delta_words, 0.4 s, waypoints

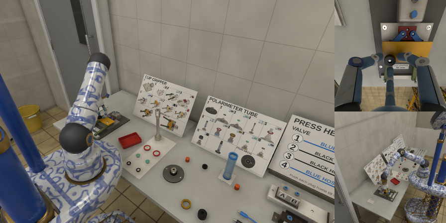R -430 766 1044, 1 100 0, 39 0 -92, 37, tips 0 -27 147, 23 13 146, -22 13 146. Base. Camera 1631, 1 57 82, 100 -2 0

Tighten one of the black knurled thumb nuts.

R left 1 down 2 tipaway 0 close 1t500500500i500500500m501500500 B500500500
